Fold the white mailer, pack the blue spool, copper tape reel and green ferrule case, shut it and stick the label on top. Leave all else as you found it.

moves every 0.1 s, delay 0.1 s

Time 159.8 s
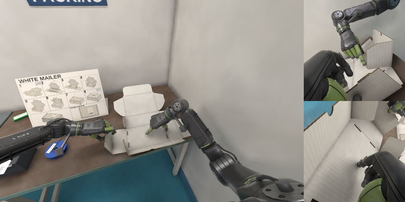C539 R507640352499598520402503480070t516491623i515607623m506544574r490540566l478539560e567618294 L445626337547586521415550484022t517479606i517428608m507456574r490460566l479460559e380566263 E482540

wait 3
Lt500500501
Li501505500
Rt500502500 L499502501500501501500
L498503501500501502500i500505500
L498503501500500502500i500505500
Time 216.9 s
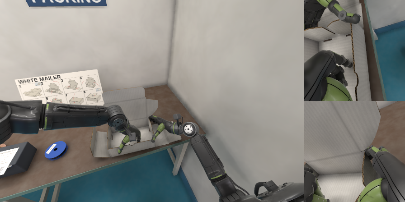C539 R493631347414545477478507597096t530462604i521630607m504630608r487631605l469626583e568629267 L469633328471592476431462439068t520509623i515397624m506457574r490460566l479461559e410545289 E482540

hold
Rt484497497i499497502
hold
Rt486497497 Lt490498500
hold
hold
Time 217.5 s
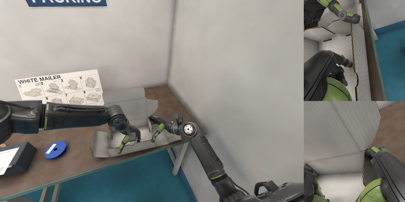C539 R493631347414545477478507597096t530462604i521630607m504630608r487631605l469626583e568629267 L469633328471592476431462439069t520510623i515397624m506457574r490460566l479461559e410545289 E482540

Ri500497502
hold
hold
Ri499497502
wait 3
Rt486497498 L492508496e506510504
L493500496e502510502
L491492497494501505500
L490483499495501503500t494499499
Ri500496502 L492476499496501502500i499491498
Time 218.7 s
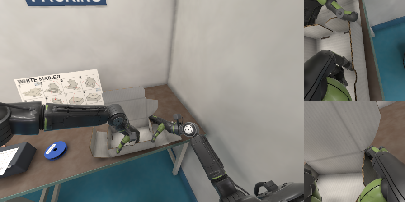C539 R493631346414545477478507597096t530461604i521630607m504630608r487631605l469626583e569629266 L467631326467590471433456441061t515508623i517408627m506457574r490460566l479461559e409545287 E482540

L494472500i498487497
L497464500499500501500t500501500i498488497
R497508495 L497457500500501500500t503500502i499497499e496477493
L490458500504504494500t503500502e482480485
L482465500509508488500t502501501
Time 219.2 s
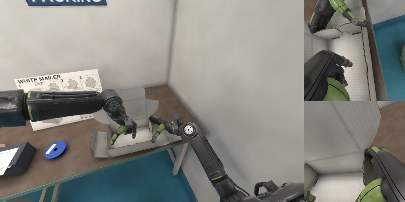C539 R494631346414545477478507597096t530461604i521629607m504630608r487631605l469626583e569629265 L465614326466589470433454442067t513509623i515396624m506457574r490460566l479461559e407537285 E482540

Rt485498498 L476478500512511484500
L475489500513512483500
Ri500497503 L475494500513512482500
L475494501513512482500
L475495501514512482500
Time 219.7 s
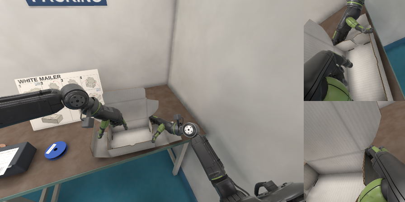C539 R494631346414545477478507597096t530461603i521630606m504630608r487631605l469626583e569629266 L454604327489599495414488451067t515509624i515397625m506457574r490460566l479461559e385542269 E482540

L475496501514512482500
Rt485498499 L474497501513511482500
L473498501513511482500
L472500500513511482500e491531475
L471502499513510481500e495529479
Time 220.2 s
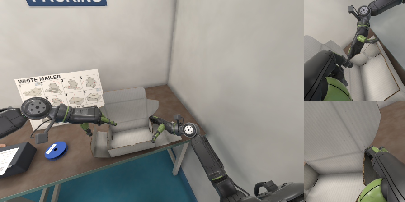C539 R494631346414545477478507597096t530461604i521630606m504630608r487631605l469626583e569629266 L442602329524595518408528473068t515509624i515397625m506457574r490460566l479461559e372561251 E482540

L470505497511509479500e500533484
L468510495510508478500e505539488
Ri500495504 L470516494508507477500e511543493
L476522493506506476500e517545499
L486527495506505476500e524546506
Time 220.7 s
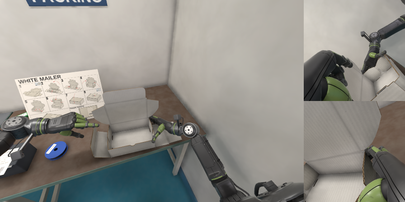C539 R494631346414545477478507597096t530461604i521630606m504630608r487631605l469626583e569629266 L427605328562573529424565496068t515509624i515397625m506457574r490460566l479461559e373580243 E482540

L496528497505504479500e528542512
L501519499503503487500e521526510
hold
Rt484499499i499495503 L502500500
hold
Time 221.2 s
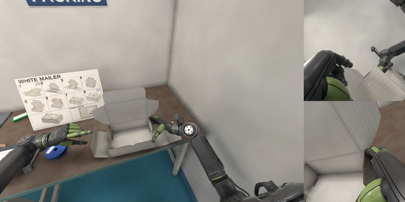C539 R494631346414545477478507597096t530461603i521630607m504630608r487631605l469626583e569629265 L423614326582549530447585505068t515509624i515397625m506457574r490460566l479461559e383596246 E482540

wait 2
L501500500
hold
L501500500
Rt484499500i500495504
hold
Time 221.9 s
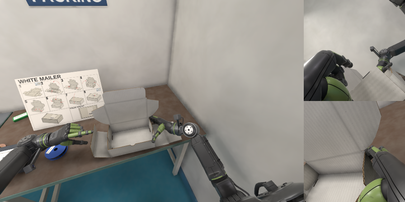C539 R494631346414545477478507597096t530461604i521630607m504630608r487631605l469626583e569629266 L424615326582550529447585505068t515509624i515397625m506457574r490460566l479461559e383596247 E482540

hold
Rt482499499
Rt482499499i500495503 Lt500501500i499499500
Rt484499499 Lt500502499i499498499
Lt500502499i500498499
Rt485499500
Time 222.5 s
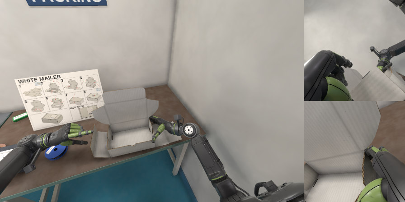C539 R494631346414545477478507597096t531461603i521630607m504630608r487631605l469626583e569629265 L424615326582550529447585505069t515511623i515396624m506457574r490460566l479461559e383596247 E482540

Lt500501500
Ri499495503
hold
Rt484500500
Ri499496503
R497507494
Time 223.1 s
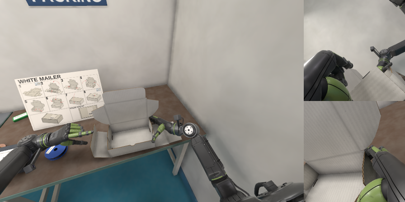C539 R494631346414545477478507597096t532461603i521629607m504630608r487631605l469626583e569629265 L424615326582550529447585505070t515512623i515399625m506457574r490460566l479461559e383596246 E482540

R498507493
L500499500
hold
hold
hold
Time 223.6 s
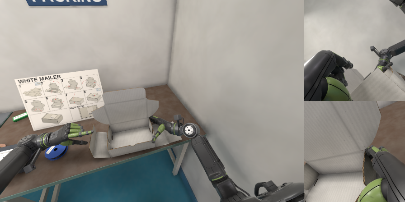C539 R494631345414545477478507597096t531461603i521630606m504630608r487631605l469626583e569629265 L424615326582550529447585505070t515512623i515399625m506457574r490460566l479461559e384596247 E482540

Ri500495504 L509510498500499502500t500497501i500501500e504508496
L517519498500498504500t500493502i500506501m500500498r500500499l500500499e509516493
L519517500500499503500t500498501i500499500m500499500r500500501l500500501e512518496
L515508502i500493498m500500501e512515500
L511496502500500498500m500500501r500500501e511512501
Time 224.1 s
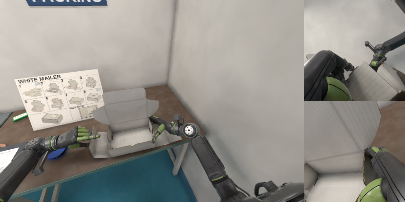C539 R494631345414545477478507597096t530461603i521631606m504630608r487631605l469626583e569629265 L430621326579553530444582504064t515509624i515404627m506456573r490460566l478461559e387601245 E482540

L509486502501501496500e509509501
Ri500494505 L511484502e508507501
L512485502501500498500t501498501
L515488503
L517493504
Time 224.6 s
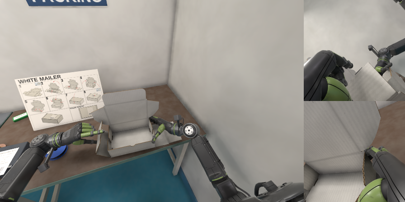C539 R494631345414545477478507597096t530461604i521630608m504630608r487631605l469626583e569629265 L436615328582549530447585506068t515511623i515399625m506456574r490460566l478461560e391606245 E482540

L518497504t500497501
Ri500495503 L518499504
Rt485500501 L516501503500500500500
Ri500495502 L513502502
L510502502
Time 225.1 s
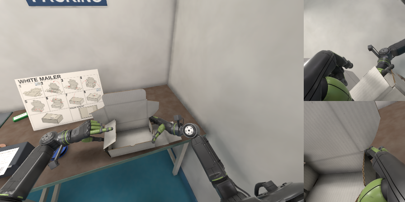C539 R494631345414545477478507597096t531461604i521629608m504630608r487631605l469626583e569629265 L445614330582549530447584506067t515509624i515399625m506456574r490460566l478461560e394608247 E482540

L507501502i500505500
Ri500497502 L502502501500500499500t500499500i500511500
L498503500500500498500t500499500
Rt485501500i499498502 L498503499t499500500
R497507496 L498502499t500501500i500508499
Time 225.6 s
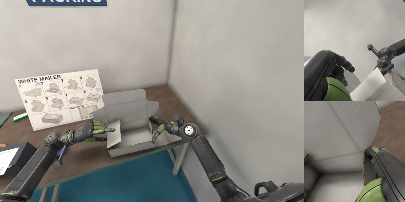C539 R494631345414545477478507597096t531461604i521628607m504630608r487631605l469626583e569629265 L447616331582548530448585505060t515508624i515410626m506456574r490460566l478461560e395609247 E482540

Rt486501500 L498502500i499512500
Ri500497502 L498503500i500513500
L499502500i500512500
Ri500497502 L499502500t500495502i500502500r500500499l500500499
Ri500498502 L499503500t500492502i500502500m500500498r500500498l501500498
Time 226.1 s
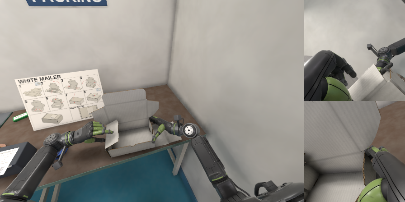C539 R494631345414545477478507597096t531461603i521629607m504630608r487631605l469626583e569629265 L446617331582548530448585506054t515510624i515425625m506457574r490460566l478461560e396609248 E482540

L498503500t500488502i500504499r500500498
L499502500m500500498r500499498l500499498
L499502501m500500498
Rt486501501 L499502501500500502500t501494500i501503500
L500502500499499506500r500500499
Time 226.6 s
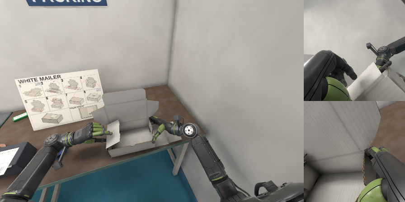C539 R494631345414545477478507597096t531461603i521630607m504630608r487631605l469626583e569629265 L445619331582548530448585505042t515500626i515429625m506456571r490459564l478460557e396609248 E482540

L501502500498498509500t500496500i500502500e490493496
L502502500498498510500t500495500i500503500
L502502501497498511500
Ri500496503 L502503501497497512500t500496500i500503500
L502503501497497514500t500496499i500504499
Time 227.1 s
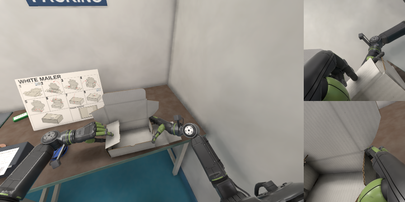C539 R494631345414545477478507597096t531461603i521630607m504630608r487631605l469626583e569629265 L445621331571564530433574500035t515494625i516432625m506457571r490459563l478460557e392606247 E482540

L502503501496497515500i500504499
L502503501496497516500t500496499i500504499
L502502501496496517500t500495500i500506500e486482502
L503502500496496518500t500495500i500506500
L504503500496496518500t500494500i500507500
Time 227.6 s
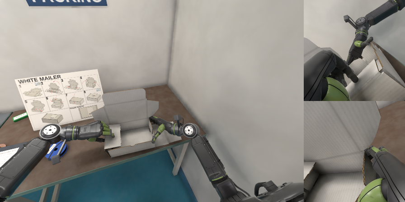C539 R494631345414545477478507597096t531461603i521630607m504630608r487631605l469626583e569629265 L446624332543585529413548489026t515488625i516438624m506457571r490459563l478460557e384597247 E482540

L504504501496497517500t500493499i500506499
L504505501496497517500t501493499i501506499l501500499
L503505501497497515500t501493499i501506499m500500499r500500499
L502507501497497512500m500500498r500500498
L501510501497498509500l500500498
